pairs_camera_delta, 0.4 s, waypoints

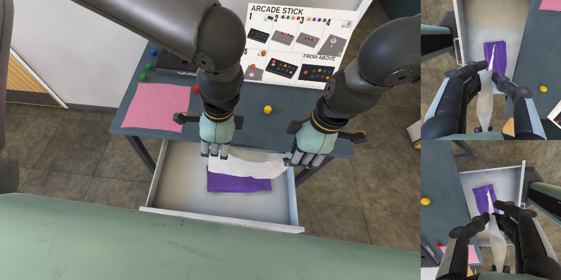R 221 37 516, -1 49 87, -14 86 -49, 0, tips 0 -10 145, 23 14 147, 0 7 145, -23 15 147. L 16 16 529, 0 50 86, 14 -85 50, 0, tips 0 9 145, 23 -14 147, 0 -8 146, -23 -14 146. Base. Head 8 60. Camera 1476, 0 -50 -87

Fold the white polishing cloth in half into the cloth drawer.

R: position x=+10 y=+32 z=-3 rotation rx=-0.3 ry=+0.0 rz=-0.2 thumb thumb_x=+0 thumb_y=+2 thumb_z=+0 index index_x=+0 index_y=-1 index_z=+0 middle middle_x=+0 middle_y=-3 middle_z=-1 ring ring_x=+0 ring_y=+0 ring_z=+0 | L: position x=+11 y=+32 z=-2 rotation rx=+0.0 ry=+0.1 rz=-0.1 grip=+1 thumb thumb_x=+0 thumb_y=-2 thumb_z=-1 index index_x=+0 index_y=+0 index_z=+0 middle middle_x=+0 middle_y=+2 middle_z=-1 | base forward=+0 left=-1 turn_left=+0.0 | head pan=-0.1 tilt=-0.1
